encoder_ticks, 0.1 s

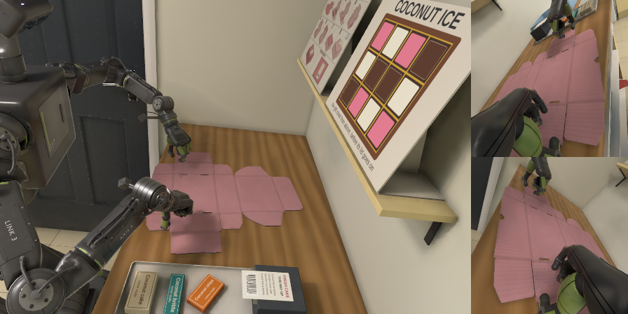R joints 34 45 -43 119 60 -64 -4, 423 -108 30, 5 7 -100, 55 83 9, 28, tips 16 17 110, 16 75 107, 7 44 74, -10 40 66, -22 39 60. L joints 66 73 -84 115 91 -37 -22, 422 230 31, 5 -7 -100, -55 83 -9, 28, tips 16 -16 110, 16 -75 107, 6 -43 74, -10 -41 66, -21 -39 60. Torso joints 409. Base. Camera 445 -849 706, 16 84 -51, 99 -13 10
2434,2561,1556,3402,2733,1315,2006,28,16,17,110,16,75,107,7,44,74,-10,40,66,-22,39,60,2802,2880,1089,3353,3087,1627,1792,28,16,-16,110,16,-75,107,6,-43,74,-10,-41,66,-21,-39,60,409,0,0,2048

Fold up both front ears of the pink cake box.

2420,2600,1548,3403,2845,1339,1854,27,16,17,107,16,76,107,6,44,75,-10,40,65,-21,39,60,2774,2897,1102,3341,3230,1586,1556,27,16,-16,107,16,-76,107,7,-43,74,-10,-40,66,-21,-39,60,409,0,0,2048
